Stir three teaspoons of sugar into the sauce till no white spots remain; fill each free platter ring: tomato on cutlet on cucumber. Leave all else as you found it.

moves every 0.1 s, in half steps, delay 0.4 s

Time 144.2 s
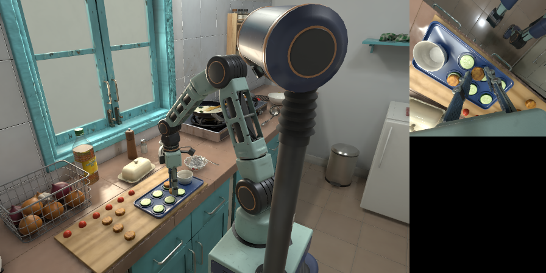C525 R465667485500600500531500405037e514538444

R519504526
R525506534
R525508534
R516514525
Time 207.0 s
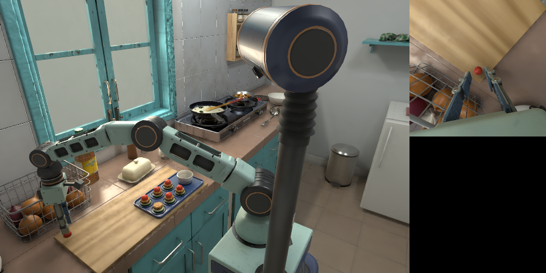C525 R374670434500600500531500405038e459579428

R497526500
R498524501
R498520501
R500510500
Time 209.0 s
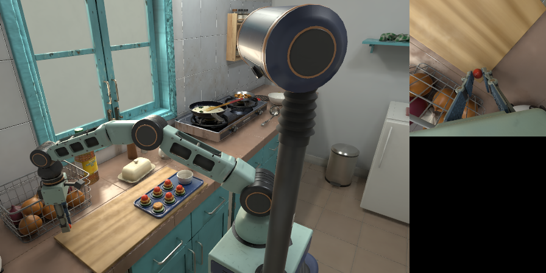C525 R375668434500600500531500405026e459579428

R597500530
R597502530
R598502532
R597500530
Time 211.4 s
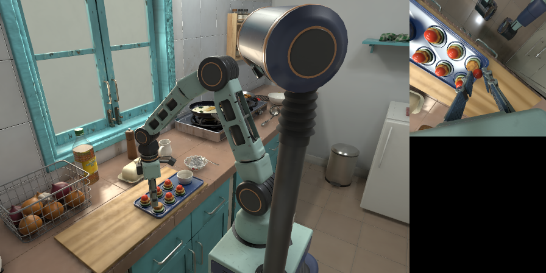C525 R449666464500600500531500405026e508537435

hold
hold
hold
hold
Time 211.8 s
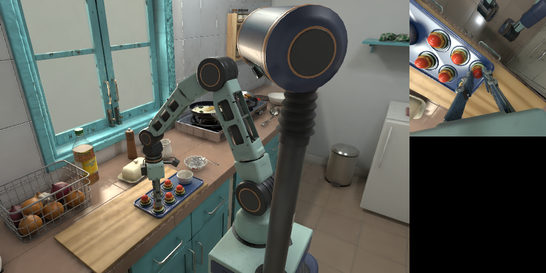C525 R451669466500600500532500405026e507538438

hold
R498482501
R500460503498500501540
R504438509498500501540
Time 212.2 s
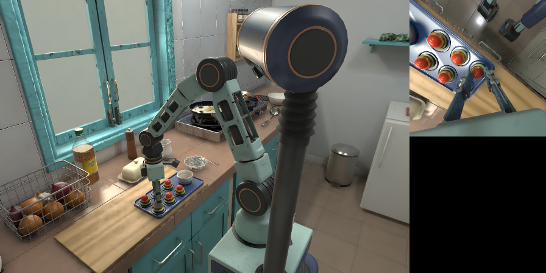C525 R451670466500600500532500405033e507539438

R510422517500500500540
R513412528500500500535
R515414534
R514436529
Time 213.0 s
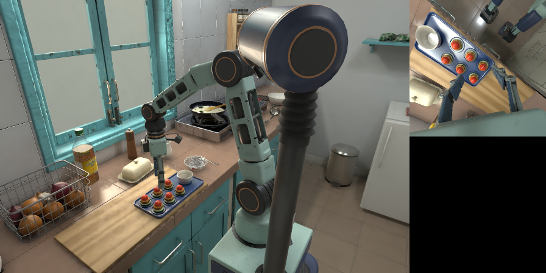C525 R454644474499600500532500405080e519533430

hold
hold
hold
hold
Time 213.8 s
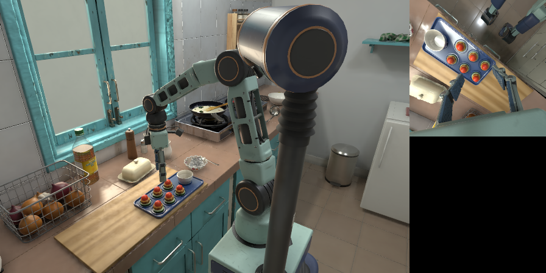C525 R455641475500600500532500405080e519533430

hold
hold
hold
hold
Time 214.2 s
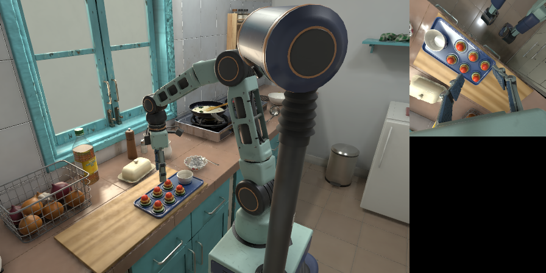C525 R455641475500600500532500405080e519533430

hold
hold
hold
hold
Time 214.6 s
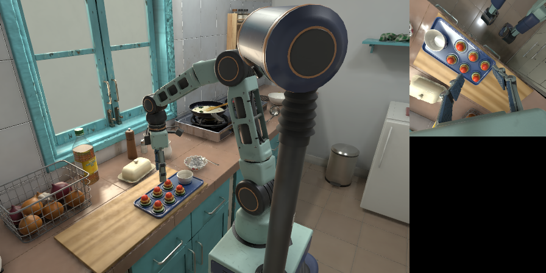C525 R455641475500600500532500405080e519533430

hold
hold
hold
hold
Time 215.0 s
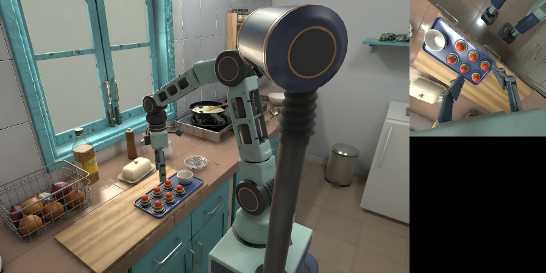C525 R455641475500600500532500405080e519533430

done
